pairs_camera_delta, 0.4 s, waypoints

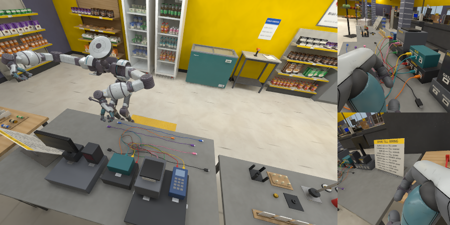R -1342 -329 1250, 70 48 53, 8 68 -73, 10, tips 24 36 133, 26 80 135, 9 54 92. L -528 83 1107, -9 100 3, -96 -10 27, 15, tips 24 -34 134, 26 -83 136, 9 -54 93. Base. Camera 1013, 9 -74 -67

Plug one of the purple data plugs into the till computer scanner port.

R: position x=+0 y=-1 z=-1 grip=-1 thumb thumb_x=+0 thumb_y=+0 thumb_z=+0 index index_x=+0 index_y=+1 index_z=+0 middle middle_x=+0 middle_y=+0 middle_z=+0 | L: position x=+10 y=-20 z=+23 rotation rx=-0.4 ry=+16.1 rz=+20.9 grip=-1 thumb thumb_x=+0 thumb_y=+0 thumb_z=+0 index index_x=+0 index_y=+0 index_z=+0 middle middle_x=+0 middle_y=+0 middle_z=+0 | base forward=+0 left=+0 turn_left=+0.0
